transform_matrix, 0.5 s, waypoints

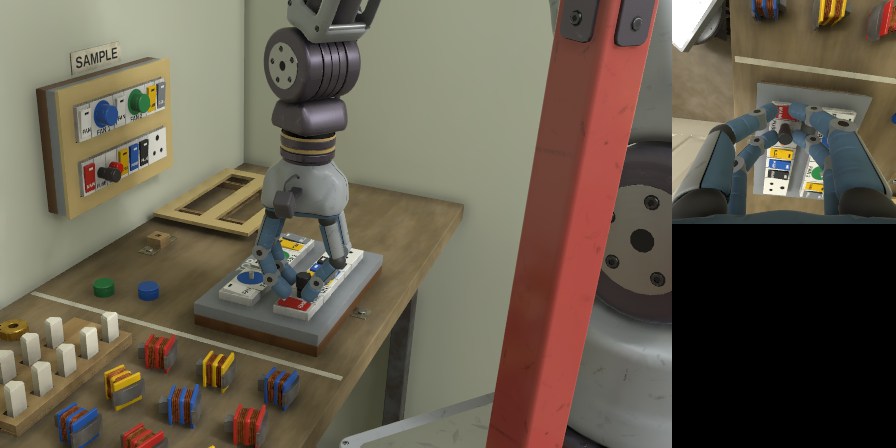R 663 121 850, -2 2 -100, 65 76 0, 11, tips 18 -14 146, 18 13 147, -18 16 147, -18 -14 147. Base. Camera -35 469 1265, 80 -45 -40, -47 -88 5
matrix: -0.758 0.652 -0.020 0.663 0.652 0.758 0.021 0.121 0.029 0.003 -1.000 0.850; gripper: 0.011; thumb: 0.018 -0.014 0.146; index: 0.018 0.013 0.147; middle: -0.018 0.016 0.147; ring: -0.018 -0.014 0.147
base: 0.000 0.000 0.000

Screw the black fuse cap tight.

matrix: 0.248 0.969 0.010 0.681 0.968 -0.248 0.035 0.126 0.036 0.001 -0.999 0.850; thumb: 0.018 -0.014 0.147; middle: -0.018 0.008 0.144; ring: -0.018 -0.011 0.146
